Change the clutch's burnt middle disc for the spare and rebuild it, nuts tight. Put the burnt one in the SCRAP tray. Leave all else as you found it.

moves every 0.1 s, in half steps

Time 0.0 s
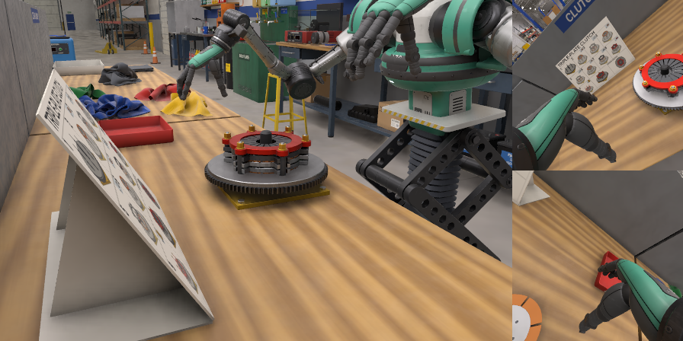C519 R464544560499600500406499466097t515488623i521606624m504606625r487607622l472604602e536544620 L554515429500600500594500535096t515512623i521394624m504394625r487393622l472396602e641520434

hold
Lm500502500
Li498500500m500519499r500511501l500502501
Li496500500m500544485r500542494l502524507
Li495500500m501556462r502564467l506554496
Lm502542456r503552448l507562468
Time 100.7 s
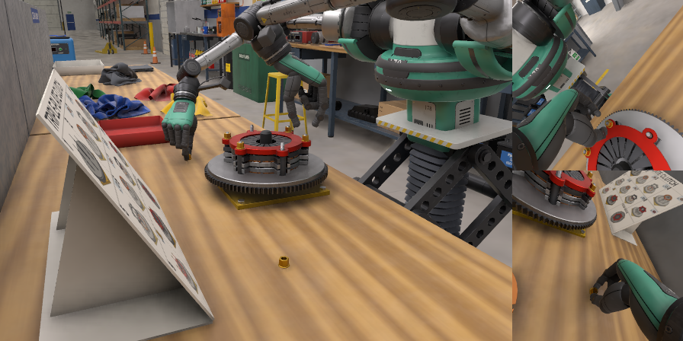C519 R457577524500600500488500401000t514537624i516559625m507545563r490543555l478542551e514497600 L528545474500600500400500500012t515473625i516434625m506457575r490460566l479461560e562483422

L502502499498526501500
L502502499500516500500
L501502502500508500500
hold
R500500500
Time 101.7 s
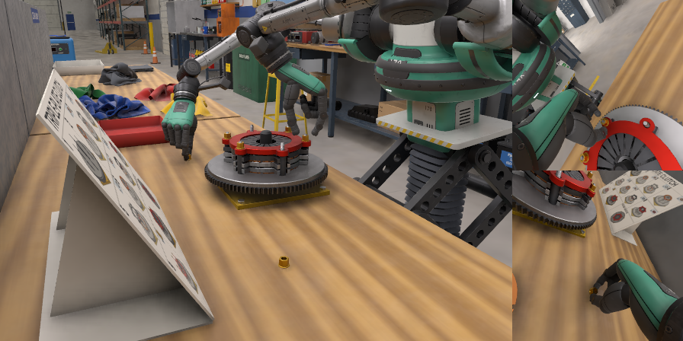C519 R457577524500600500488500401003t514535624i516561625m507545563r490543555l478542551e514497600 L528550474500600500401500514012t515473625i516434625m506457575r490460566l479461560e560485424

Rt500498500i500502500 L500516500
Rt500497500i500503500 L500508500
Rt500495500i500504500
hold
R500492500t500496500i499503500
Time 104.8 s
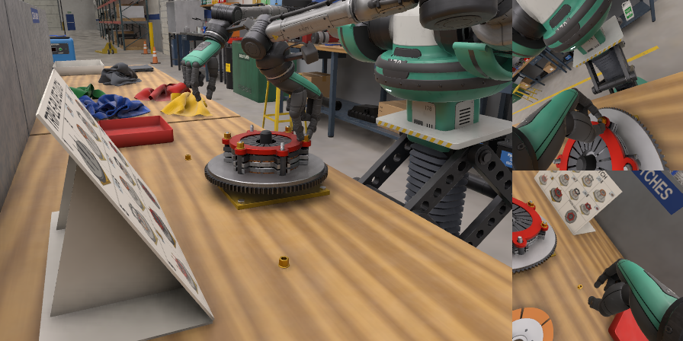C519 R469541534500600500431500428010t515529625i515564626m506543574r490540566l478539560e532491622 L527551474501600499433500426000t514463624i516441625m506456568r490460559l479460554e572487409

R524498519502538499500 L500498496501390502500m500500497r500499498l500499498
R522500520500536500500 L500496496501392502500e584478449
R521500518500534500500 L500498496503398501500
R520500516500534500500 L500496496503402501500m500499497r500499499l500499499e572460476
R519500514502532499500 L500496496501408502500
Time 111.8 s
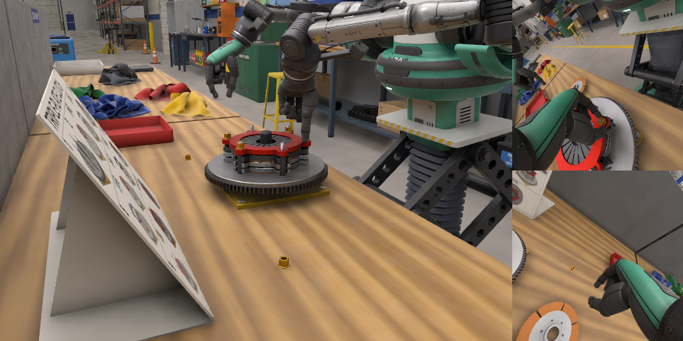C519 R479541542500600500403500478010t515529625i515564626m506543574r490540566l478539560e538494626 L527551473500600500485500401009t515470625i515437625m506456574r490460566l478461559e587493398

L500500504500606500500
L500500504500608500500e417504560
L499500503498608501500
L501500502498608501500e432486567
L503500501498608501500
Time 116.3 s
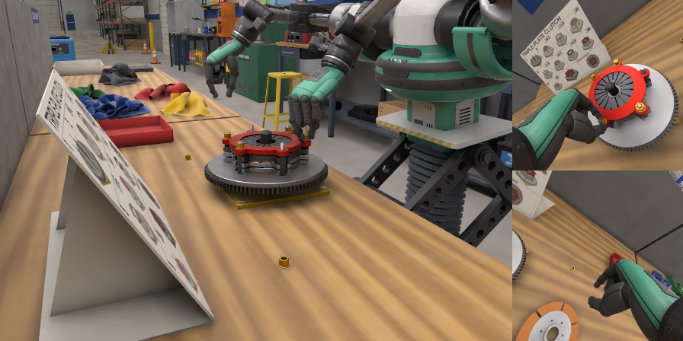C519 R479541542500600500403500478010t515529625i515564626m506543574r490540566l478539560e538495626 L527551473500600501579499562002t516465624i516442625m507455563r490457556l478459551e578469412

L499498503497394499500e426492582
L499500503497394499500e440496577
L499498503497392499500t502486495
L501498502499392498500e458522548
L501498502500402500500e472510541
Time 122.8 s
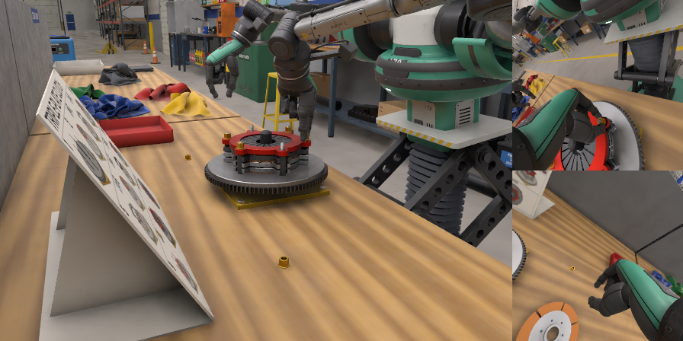C519 R479541543500600500403500478010t515529625i515564626m506543574r490540566l478539560e538495627 L527551473501600499483499402000t514464624i516441626m507456566r490460558l479460553e582484402

L502496495501402502500t503488496m500500497e577470466
L502496495501406502500r499499499l500499499
L502496495501414502500
L503496496501422502500t502490497m500499499r499499499e545468494
L503496496501428502500
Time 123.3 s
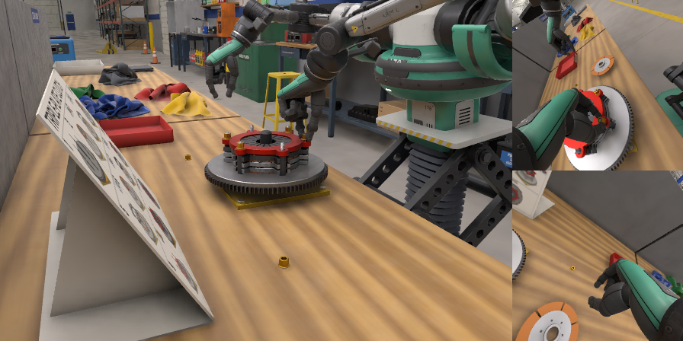C519 R479541543500600500403500478010t515529625i515564626m506543574r490540566l478539560e538495627 L527551473501600500559500419000t516463624i516440626m507455563r490459557l478459552e597475398

L504496495500434500500e518456513
L505498497499438498500t500490497r500498499l500499499e510478506
L506498499499436498500e502512495
L505498497497432499500e490532490
L504498495497426499500
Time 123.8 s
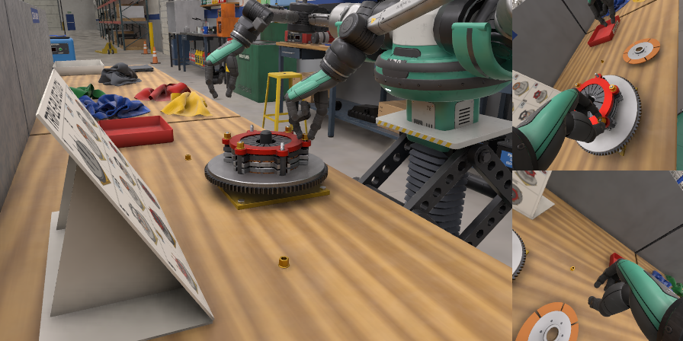C519 R479541542500600500403500478010t515529625i515564626m506543574r490540566l478539560e538495627 L527551472501600501595499468000t516463624i515440626m507455563r490457556l478458551e599473398

L504500495497422499500
L504500498496416500500e436482538
L502500499496410500500
L502500499497404499500e415476565
L502500499496400497500
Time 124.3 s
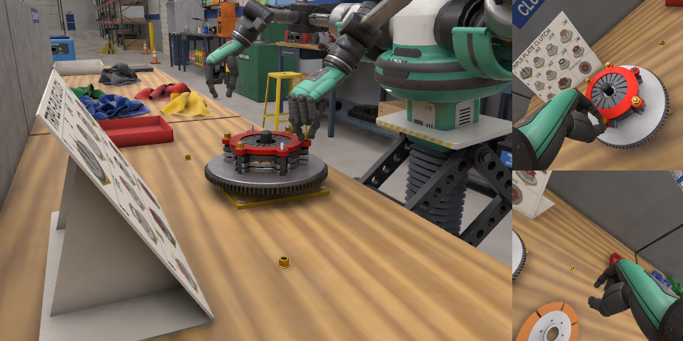C519 R479541542500600500403500478010t515529625i515564626m506543574r490540566l478539560e538495626 L528551473500600502588499548001t516464624i516442625m507455563r490457556l478458551e582470408

L500500500496398497500t498489496i503516494e417490578
L501500502497394499500e427488584
L501500502497392499500
L501500502497392499500t501486496e450510562
L501498502499392498500
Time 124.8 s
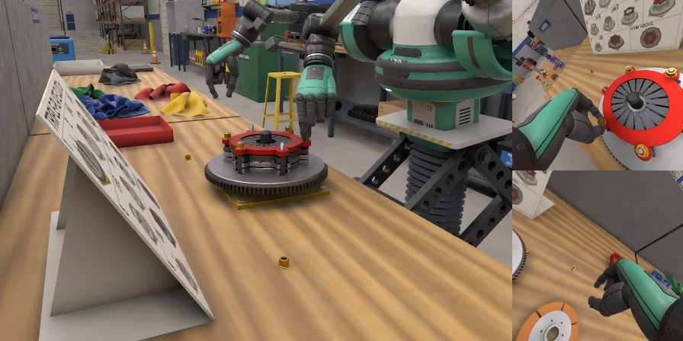C519 R479541542500600500403500478010t515529625i515564626m506543574r490540566l478539560e538495626 L528551473499600500510500600002t513465624i517443625m507455563r490457556l478458551e564470427

L503498501499406498500e475504541
L503500501500446500500
L501498502498482501500e498490513
Lt504486495i501513495
hold
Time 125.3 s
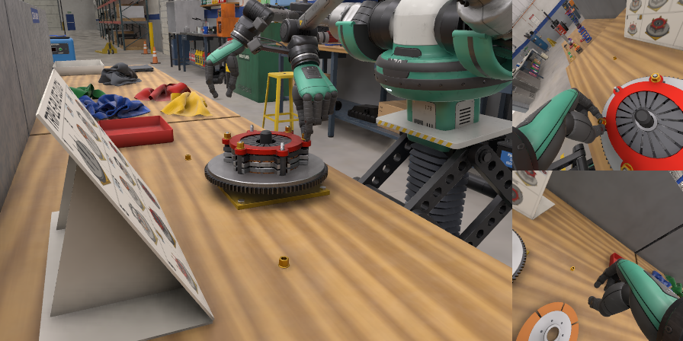C519 R479541542500600500403500478010t515529625i515564626m506543574r490540566l478539560e538495626 L528551473500600499475500597001t513465624i516443625m507455563r490457556l478458551e561470433

Lt502491497i501509497
Lt500498500i501502500
L503498501500506500500t499501500i501500500
L503500501500516500500t499502500i500499500
L500500500502534499500t499502500i500499500
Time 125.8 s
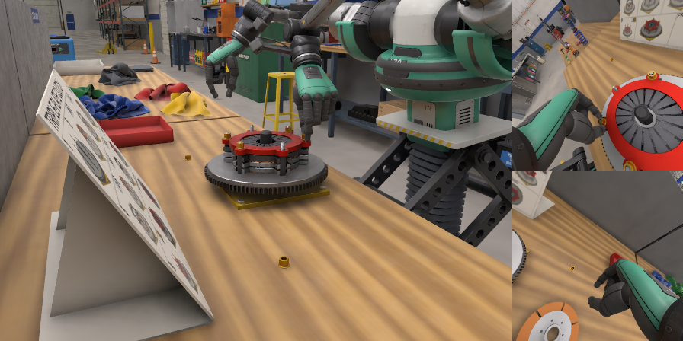C519 R479541542500600500403500478010t515529625i515564626m506543574r490540566l478539560e538495627 L528551474500600500484500599004t513467624i516440626m507455563r490457556l478458551e561469432

L501500497502566499500t500503500i500498500
L501498497501594502500t500504500i500497499e534476466
L503498496501606502500t500503500i500497499
L503498496501606502500t501502500i499498500m500502503r500502504l500502504e556482440
L502500495501606502500t502500500m500500506r500501504l500501503
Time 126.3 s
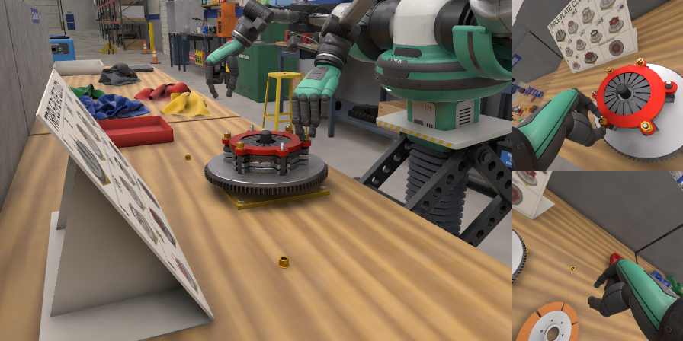C519 R479541542500600500403500478010t515529625i515564626m506543574r490540566l478539560e538495627 L528551473500600500565500576010t513471624i516437625m507456565r490458558l478459552e570465422

L502500495501606502500i499499500m500501505r500502507l501502506e577500423
L503498496503604501500m500500504r500500504l501500503
L502498499503602501500r500500504l500500503e589520426
L501498497501598502500m499500502r500500502l500500502
L499498498502594504500m499500502r500500502e576522451
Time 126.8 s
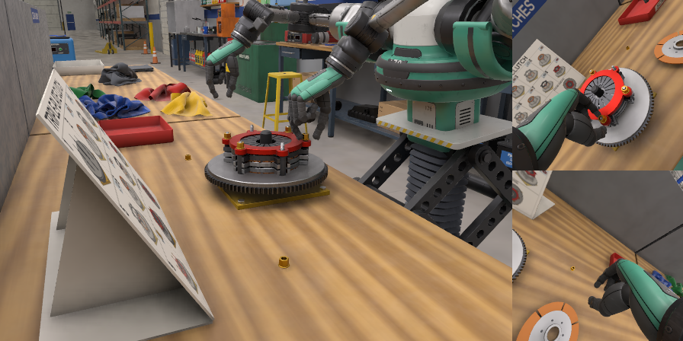C519 R479541542500600500403500478010t515529625i515564626m506543574r490540566l478539560e538495627 L528551472501600499600499493010t514471624i515436625m506456570r490459564l478460558e591468403

L497498499504586503500m500500502
L497498499503580501500i500501500m500500502r500501501l501500501
L496496500503572501500m500500502r500501501
L496498500503566501500m500500502e507540480
L496498500503566501500m500500502r500500501l500501501e500576470
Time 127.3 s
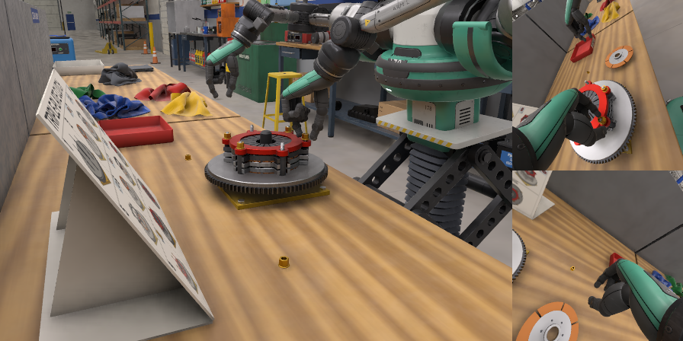C519 R479541543500600500403500478010t515529625i515564626m506543574r490540566l478539560e538495627 L528550472501600499572499431009t514471624i515436625m506457573r490460565l479460559e600473398

L497500499501574502500e489596472
L497502499501580502500
L496502502500588500500
L497500504500596500500
L498502505501602502500
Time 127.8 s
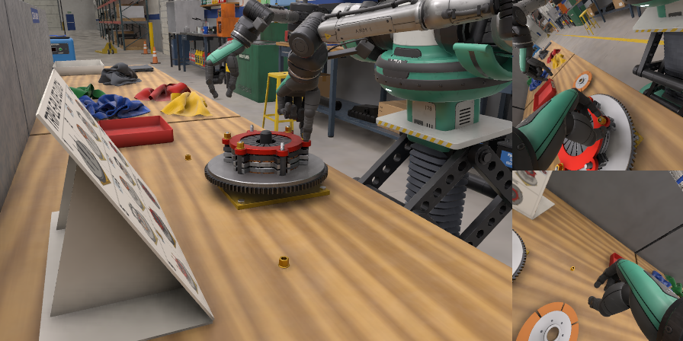C519 R479541542500600500403500478010t515529625i515564626m506543574r490540566l478539560e538495627 L527550473501600500500500400009t514471624i515436625m506457574r490460566l479461560e591491396

L498502505501606502500
L500500504500608500500e414508555
L500500504498608501500
L502500504498608501500e424498565
L502502504498608501500e432488567
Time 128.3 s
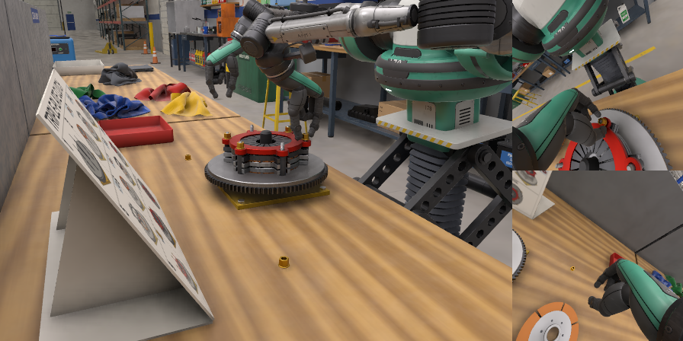C519 R479541542500600500403500478010t515529625i515564626m506543574r490540566l478539560e538495626 L528550474500600501417501445009t514471624i515436625m506457574r490460566l479461560e570494410

L501500502496608502500
L502500499496608502500e452480563
L504502498496608502500e463454561
L503500496496606502500e475440555
L502500495496576502500
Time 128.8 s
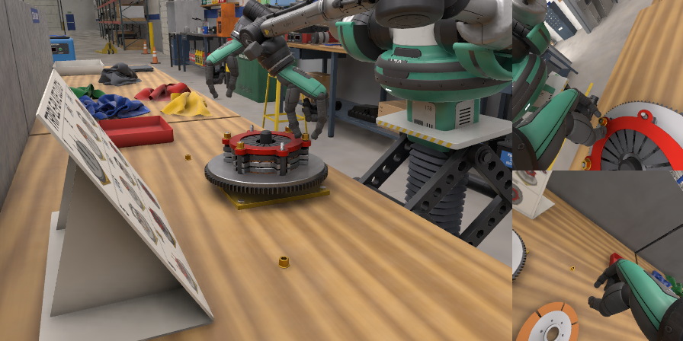C519 R479541542500600500403500478010t515529625i515564626m506543574r490540566l478539560e538495626 L528550474501600501407500536009t514471624i515436625m506457574r490460566l479461560e559486425

L500498496496534502500
hold
hold
Lt501499500
L501500502t500495500i500504500
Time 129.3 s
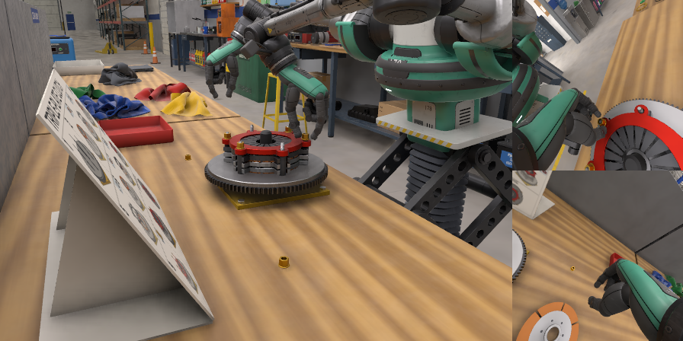C519 R479541542500600500403500478010t515529625i515564626m506543574r490540566l478539560e538495627 L528550474500600500410500543009t515470624i515436625m506457574r490460566l479461560e558485427

L501500502500496500500
L502500499500494500500t500495500i500504500
L499500498500486500500t501500500i500505500e504496495
L499500498500472500500
L499500498500438500500t501500499i501505500e512502480
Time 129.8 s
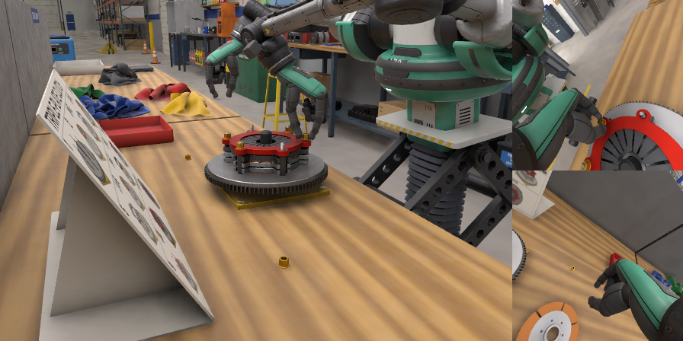C519 R479541542500600500403500478010t515529625i515564626m506543574r490540566l478539560e538495627 L528551474500600500404500527004t515468625i516441626m506457574r490460566l479461560e559485426

L499500498500408500500t501493498i501504498
L497498499500394500500t501487496i502509496m500500497r500500497l501499498e532510450
L497498499502392499500t502483495i502513494e545504441
L499498498502390499500m500500497r500500497l501500497
L499498498500390500500t502486496i502514495m500500497r500500497l500500498e566496434
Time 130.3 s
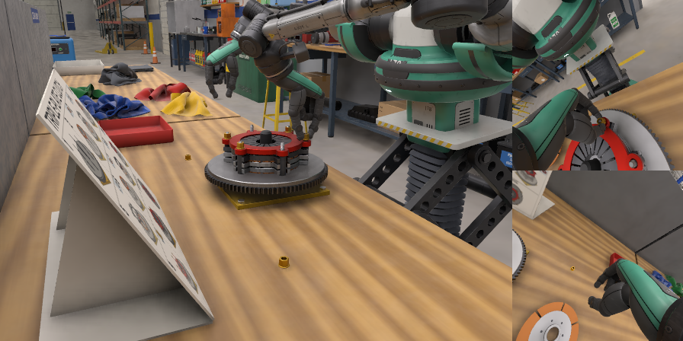C519 R479541542500600500403500478010t515529625i515564626m506543574r490540566l478539560e538496627 L528551473501600499423500436001t514465624i516442625m506456571r490460563l479461557e568486413

L501496497501392502500m500500497r500500497l500500498e572486440
L500496496501392502500m500500497r500500497l500500498
L500498496503394501500e581482448
L500498496503398501500t503488496m500500497r500499497l500499498
L500496496503404501500e572464474
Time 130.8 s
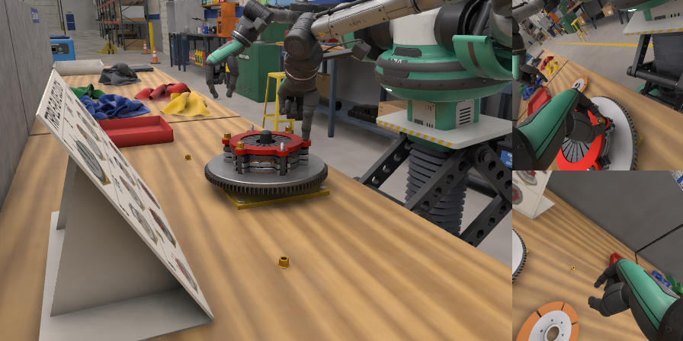C519 R479541543500600500403500478010t515529625i515564626m506543574r490540566l478539560e538495627 L528551473501600500508500400000t515464624i516441626m507456567r490459559l479460554e588482400

L502496495501408502500m500500497r500499497l500499498
L503496496500416500500e550468491
L503496496500424500500t501489497m500499498r500499498l500499498e537480493
L503496496501432502500
L505496497500436500500e516458512
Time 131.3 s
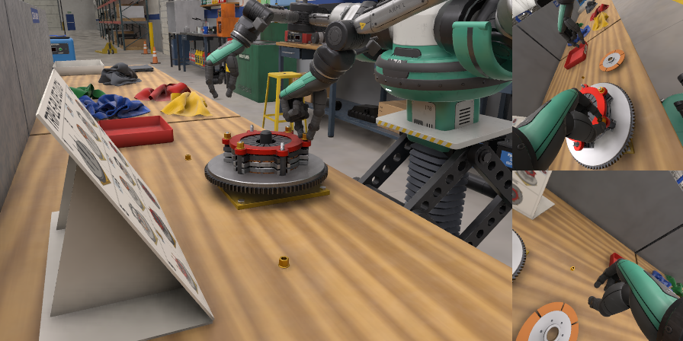C519 R479541542500600500403500478010t515529625i515564626m506543574r490540566l478539560e538495627 L528551472501600500571500430000t516463624i516440626m507455564r490458556l478458551e599473398

L505498497499436498500e506488503
L505500497497434499500e496522493
L504500498498428501500e484526493
L503498496498424501500t500491496m500500499r499499500
L503500496497420499500
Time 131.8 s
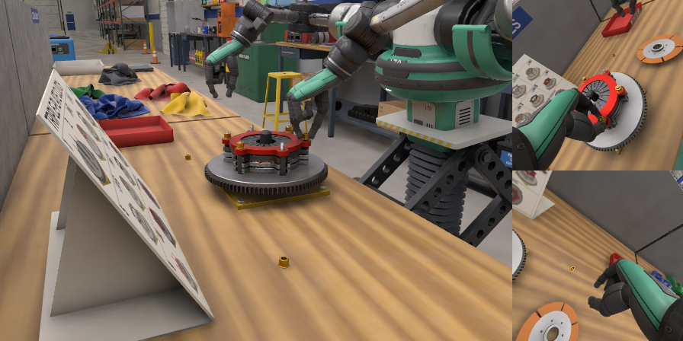C519 R479541542500600500403500478010t515529625i515564626m506543574r490540566l478539560e538495627 L528550472500600501599500488000t517462624i516439626m507455563r490458556l478458551e596474399

L502500499497414499500e433478539
L502500499497408499500
L500500500496404497500e412476569
L500500500496398497500t498490497i503516494
L499500503497394499500e419490581
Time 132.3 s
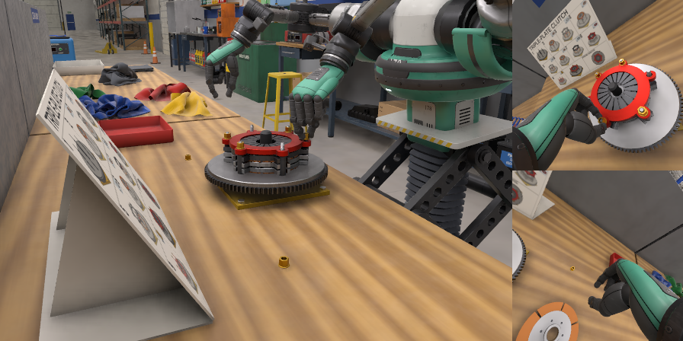C519 R479541542500600500403500478010t515529625i515564626m506543574r490540566l478539560e538495626 L528550473500600501572499569001t517465624i517442625m507455563r490457556l478458551e576469413

L499500503497394499500t498487496e432490583
L499500503497394499500
L499498503497392499500
L501500502500392500500e464516547
L501498502500418500500t503486496i501513495e484492536
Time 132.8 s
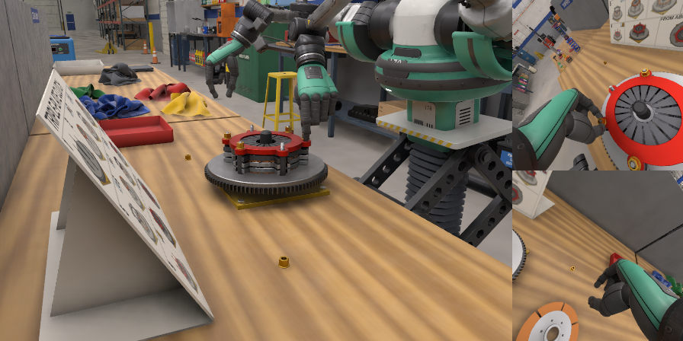C519 R479541542500600500403500478010t515529625i515564626m506543574r490540566l478539560e538495626 L528550473499600500484500599001t514465624i517443625m507455563r490457556l478458551e562471430

L500494500500462500500
L500494500
L502496499500500500500
hold
hold
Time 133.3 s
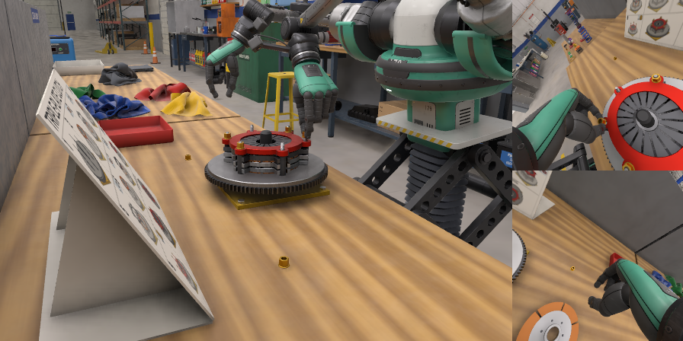C519 R479541542500600500403500478010t515529625i515564626m506543574r490540566l478539560e538495627 L528549474500600500475500597001t515465624i517442625m507455563r490457556l478458551e561469432

Rt500501500i500499500
Rt500498500i500502500 L500488500
R502500495500504500500 L501474497500504500500
R504500470500518500500 L502462483500514500500e525466488
R507500439500538500500e432434439 L505460463500530500500e546446479
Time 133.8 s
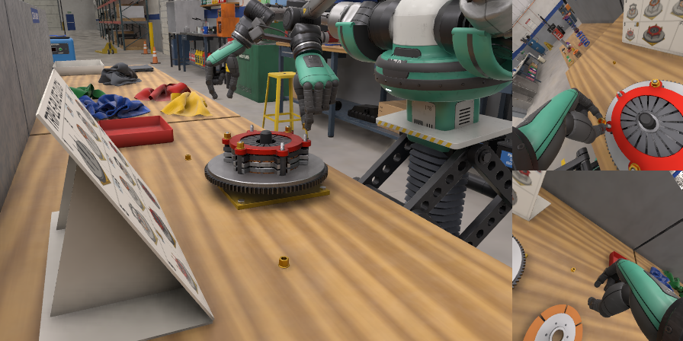C519 R479541538500600500401500487012t515528625i515566626m506544574r490540566l478539560e535493624 L528544471500600500482500598001t515465624i517442625m507455563r490457556l478458551e564466431

R511500412502554499500e407410394 L508474436502552499500e565454448
R513498395502566499500e399410355 L509492413502572499500e583480415
R515500382500572500500e410430328 L511500400501584502500t503486495e604512386
R516500379500572500500e432454318 L514500396501588502500e630532376
R516500384500570500500e453476320 L514498396501588502500e657550383
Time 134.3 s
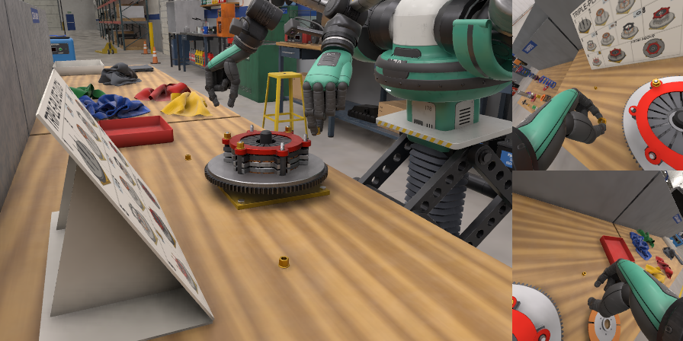C519 R482541510501600500411501546013t515528625i515566626m506544574r490540566l478539560e513474586 L531542447500600501550499587001t516465624i517442625m507455563r490457556l478458551e588463408

R517500390500568500500e473496332 L512498402499588503500e672570403
R516500400500562500500e489510351 L512498409499584503500e674594427
R514502410500556500500e508504365 L510498415499578503500e663616451
R509506422500550500500e518504383 L510500415499576503500e641628477
R506508433500544500500e519514403 L511498412499576503500e616612500
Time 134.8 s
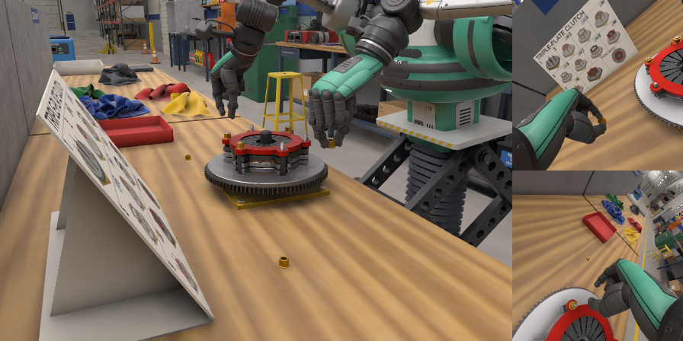C519 R486542486500600500448500585013t515528625i515566626m506544574r490540566l478539560e511474548 L534542423501600500595499531001t516465624i517442625m507455563r490457556l478458551e631489391

R506516444500536500500 L512500409499574503500e585578513
R505526463500522500500 L510500410499574503500
R503532480498512501500 L509500413499572503500
R501534493498506501500 L511504412498574501500
R499528498 L509508408496576502500
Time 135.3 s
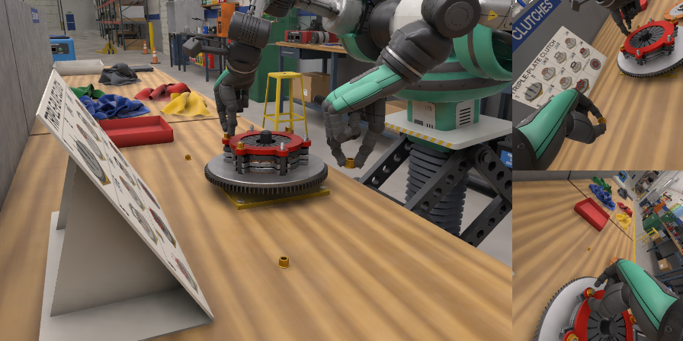C519 R487549478500600500462500593013t515528625i515566626m506544574r490540566l478539560e514481535 L537542399501600500593499464001t516465624i517442625m507455563r490457556l478458551e642500393

R498518501 L507526421499566503500
R500510500500500500500 L505556451499542503500
L504576477498520501500
L503580494
Rt500499500 L502574499
